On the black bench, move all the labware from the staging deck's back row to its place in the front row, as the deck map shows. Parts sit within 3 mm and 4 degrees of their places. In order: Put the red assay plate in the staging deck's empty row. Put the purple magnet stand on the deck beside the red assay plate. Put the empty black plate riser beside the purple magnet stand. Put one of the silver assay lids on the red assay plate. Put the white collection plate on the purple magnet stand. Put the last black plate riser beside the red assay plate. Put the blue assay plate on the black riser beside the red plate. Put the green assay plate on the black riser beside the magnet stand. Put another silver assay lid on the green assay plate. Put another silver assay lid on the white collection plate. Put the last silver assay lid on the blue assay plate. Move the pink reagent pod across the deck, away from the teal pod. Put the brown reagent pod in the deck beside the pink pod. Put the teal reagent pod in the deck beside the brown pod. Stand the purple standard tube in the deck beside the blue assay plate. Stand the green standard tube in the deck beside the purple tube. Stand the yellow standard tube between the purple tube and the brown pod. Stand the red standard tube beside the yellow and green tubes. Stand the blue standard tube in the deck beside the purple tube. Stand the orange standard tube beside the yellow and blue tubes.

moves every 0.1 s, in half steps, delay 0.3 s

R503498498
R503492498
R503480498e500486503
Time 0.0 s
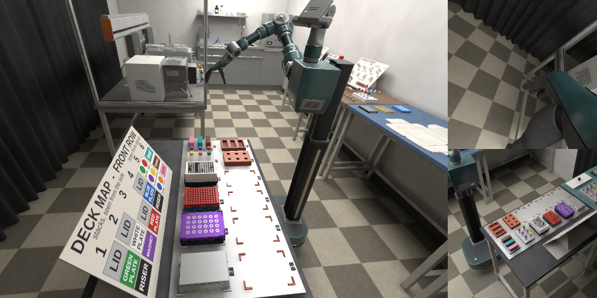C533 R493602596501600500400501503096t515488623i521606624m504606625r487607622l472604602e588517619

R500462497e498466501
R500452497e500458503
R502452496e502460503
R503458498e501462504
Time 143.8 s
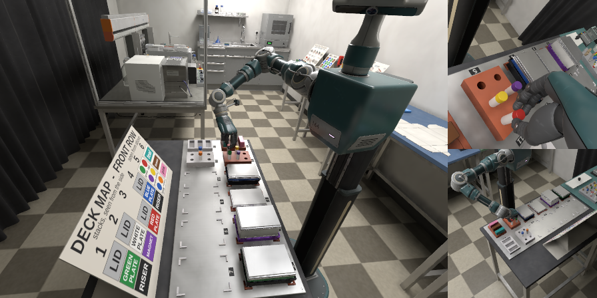C533 R514638461500600496553497415010t515535624i524560625m507561625r490543556l478542551e555552523

Rt501508498i499496499m499495498
Rt501509497i499495499
Rt501508498i499496499m500496498
R502500499t500503499i500499499m500499499
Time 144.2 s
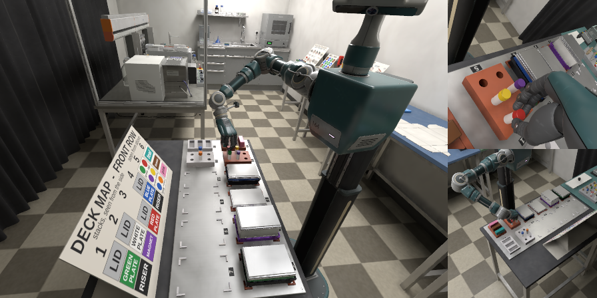C533 R514640461499600496553497415010t515535624i524560625m506561625r490543556l478542551e555553523

Rt500499500i500501500m501501500
R502498499t500498500i500502500m500502500
R503492498t500498500i500502500m500502500
R503472498t500498500i500503500m500503500
R498450497t500497500i500504500m500504500
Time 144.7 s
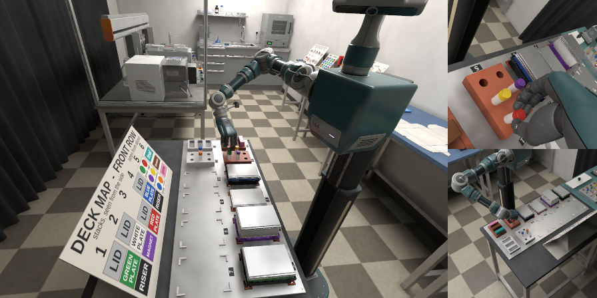C533 R514640461499600496553497415012t515534624i524560625m506561625r490543556l478542551e555553523

R472436497t500496500r500498503l500499504
R443438492t500496500i500503500r500497504l500499503
R412460488502500499500t500497501r500498507l501498505
R394486484504500499500l500500503
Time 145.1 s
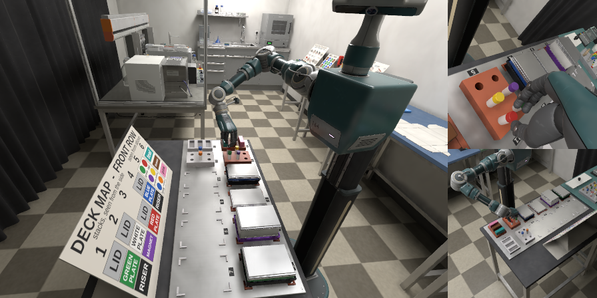C533 R513633461499600497553497415019t515531624i524564625m506565625r490543556l478541551e556550524

R388508484506502498500r500499503l500500503e421586458
R396520485506502498500r500500502l500500502
R426532490r500500502
R461538495l500500502
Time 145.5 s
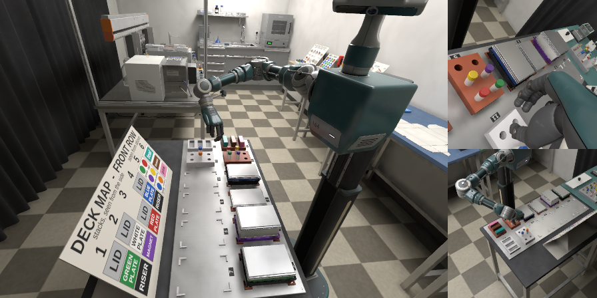C533 R494627459500600498553498415024t515527625i524566625m506566625r490540563l478540556e548561520

R487526500r500500501
R499510498r500500501l501500501
hold
Rl501499500
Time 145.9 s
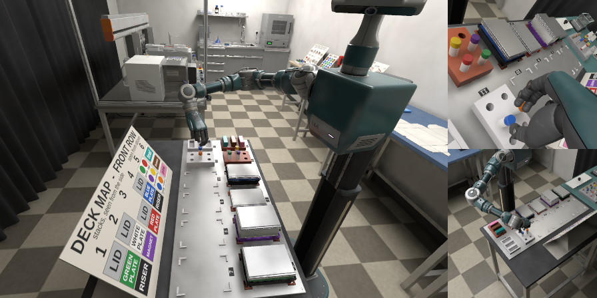C533 R480633458501600500552499415024t515527625i524566625m506566625r490540565l478540559e536573512

hold
R502508499
R504516499
R504522499
R503522500t500504500i500499501m500498501
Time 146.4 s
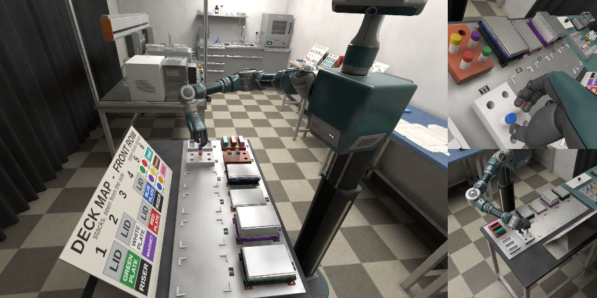C533 R480634458501600500552500415024t515527625i524566625m506566625r490540566l479539559e535574511

R502518499t500506500i500493501m500493501
R502512499t500506500i500490500m500495500
R503506498t500506500i499493500m500494500
R503504498t501503499i499498499m500498499
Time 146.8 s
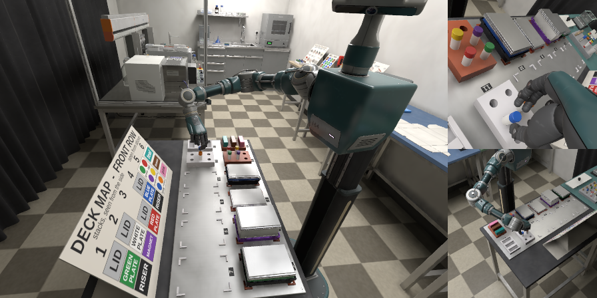C533 R480638458501600500552500415023t515528625i524566625m506566625r490540566l479539559e535575511

Rt501508497i499497498m500496498r500500498l500500499
Rt502513495i499494497m500494497r500500497l500500497
Rt501512496i499495498m500495498r500500497
R503496498t501508498i499496499m500496499r500500497l501501497
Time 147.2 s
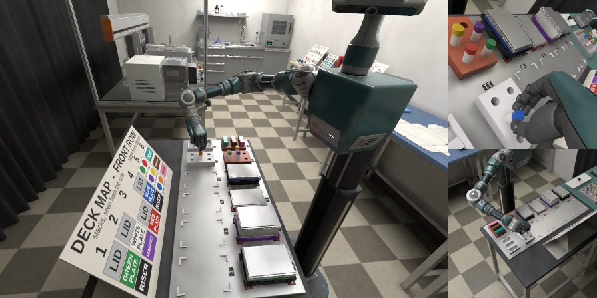C533 R480640458500600500552500415011t515533625i524559626m506560626r490540566l479539559e535576511

R503484498r500500497
R502466499r500500497l501501498
R504436499r500500497l500500498
R509412498
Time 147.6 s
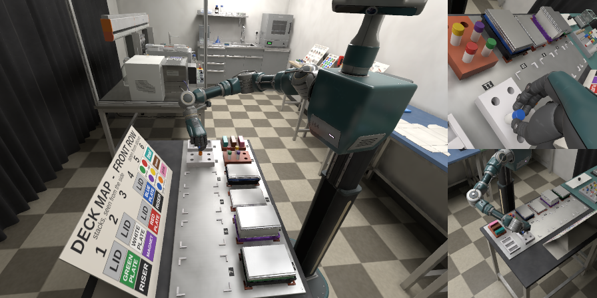C533 R480640458501600500552500415010t515535624i524559625m507560625r490540563l479539556e535576510

R526398497m499496498r500501497l500500498
R548400493t500509497m499495498
R577418491
R598440489t501511497i499495499m500495498r499501499l500501499
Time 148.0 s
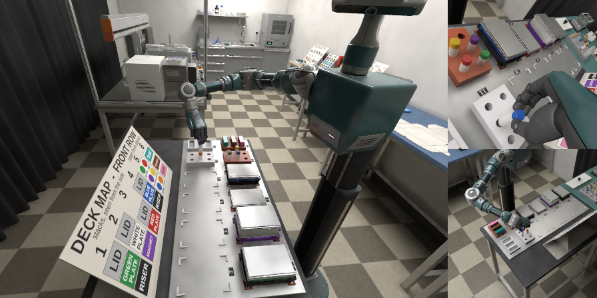C533 R480629458500600500552500415010t515534624i524559625m507560625r490540559l479540553e536572512

R611464489t501512496i499494498m500494497
R617480490r500501499l500501499
R620498487t501512496r500502499
R618510489e578426515
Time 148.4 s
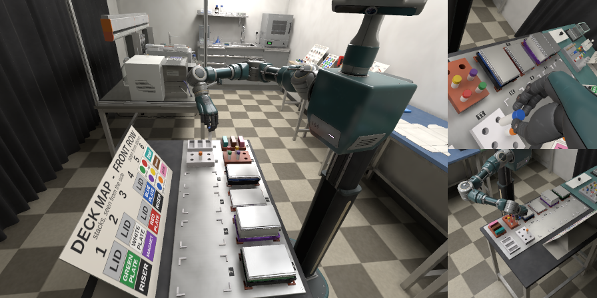C533 R494612456500600501552501415009t515535624i524559625m506559625r490541557l479540552e545561519

R613530488e570436508
R601550489
R578576492
R546588494
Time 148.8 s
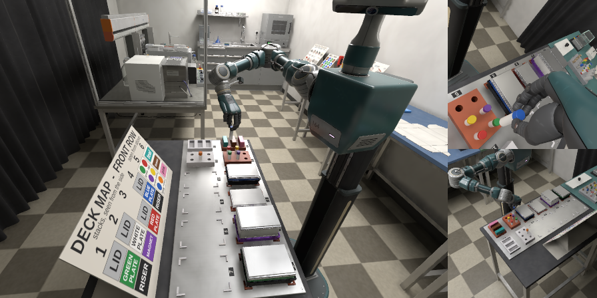C533 R518610455500600501552501415009t515535624i524559625m506559625r490543556l478541551e561545525

R522580495500498500500
R506560498
R503532498
Rt500510497i499495498m500495498
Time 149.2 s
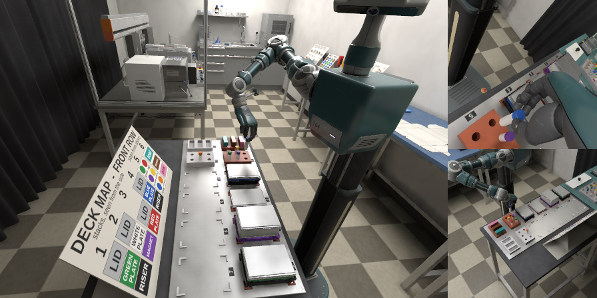C533 R534624453501600500552500415009t515535624i524559625m506559625r490543556l478541551e567539525

Rt500508498i499496499m500496499
hold
Rm500496498
R500504500497500500500
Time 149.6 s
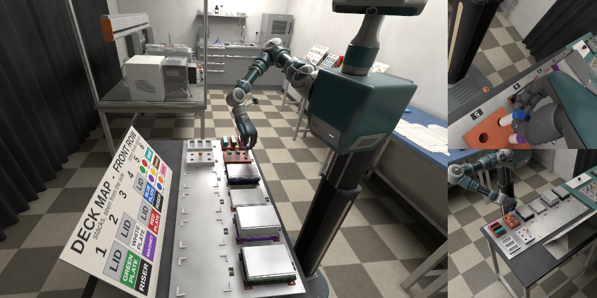C533 R535632453500600500553500415009t515535624i524559625m506559625r490543556l478541551e564542525

R498508501496500498500
R500514500496500498500
R500518497
R502526496
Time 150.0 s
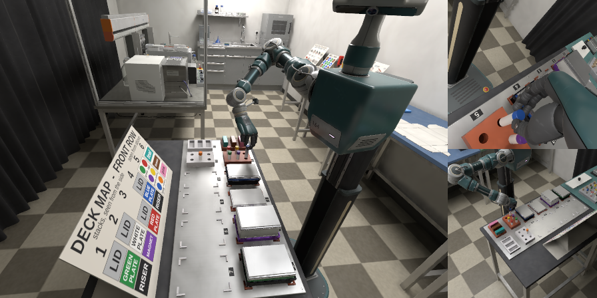C533 R535632453500600500553499415010t514535624i523559625m506559625r490543556l478541551e564542525

R502528499
R502524499
R502516499
R503508498
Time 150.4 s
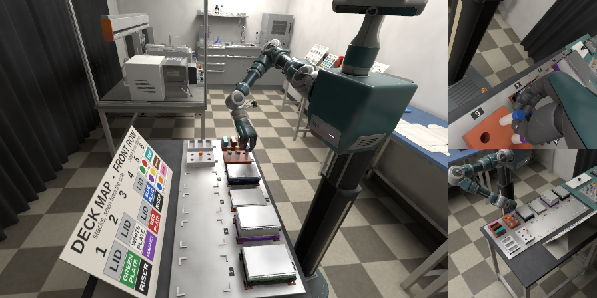C533 R535636453501600498553497415010t514535624i523559625m506560625r490543556l478541551e562544525

hold
R502502499
Rt500510497i499495498m500495498
Rt500508497i500496498m500496498
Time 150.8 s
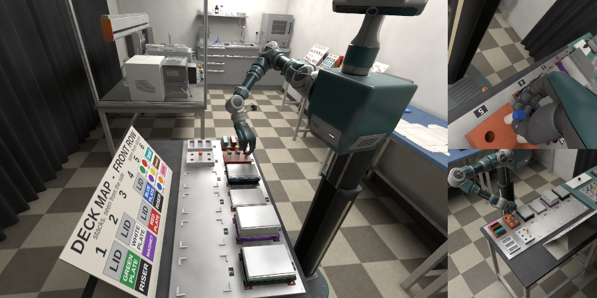C533 R535640453501600498553497415010t514535624i523559625m506560625r490543556l478541551e560546524

R502500499t500503499i500499499m500499499
Rt500499500i500501500m500501500
R502498499t500499500i499502500m500501500
R502492496t500498500i500502500m500502500
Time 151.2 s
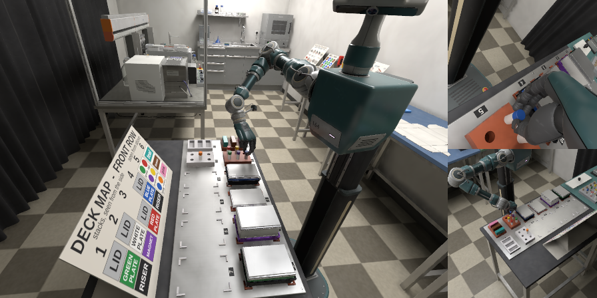C533 R535640453501600498553497415009t514535624i524559625m506559625r490543556l478541551e560546524

R502474496t500497500i500503500m500503500
R498452497t500494500i500506500m500506500r500499501l500499501
R475434497t501495500m500504500r500499502l501498503
R447430494r500498506l500498505
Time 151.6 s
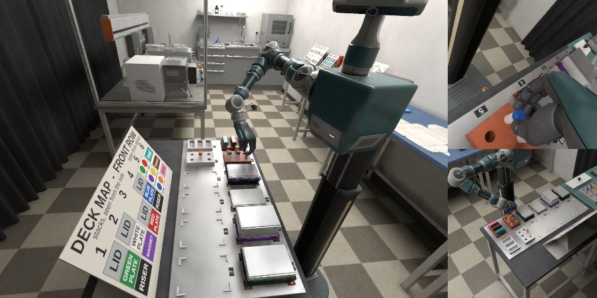C533 R535639453501600498553497415013t514533624i523561625m506561625r490543556l478541551e561546524

R417452489r500499504
R398478486502500499500r500498504l500500502
R386494485r500498503l501500502
R386498485r500499503
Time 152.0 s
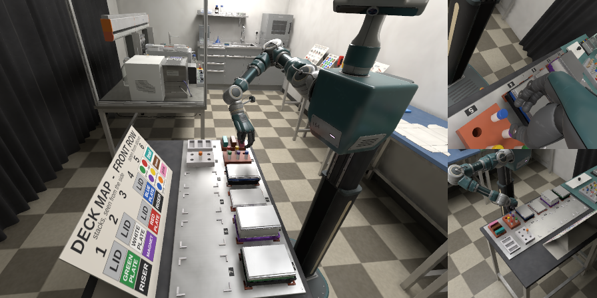C533 R530628453501600498553498415024t515527624i523567625m506566625r490541559l479539554e563544525

R388500484501502502500
R391502484502500503500r500501502l500500502
R395514486e430560453
R407528489504500502500l500500502e432548449
